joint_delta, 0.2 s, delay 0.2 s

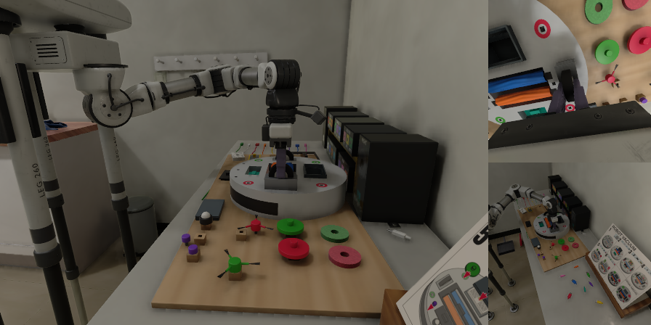R joints -48 100 87 108 80 90 121, 711 -57 124, 0 0 -100, -3 -100 0, 15. Torso joints 638. Base. Camera 720 -696 339, -15 95 -29, 99 15 -2

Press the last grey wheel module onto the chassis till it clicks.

R500493511504510492498485 B500500500
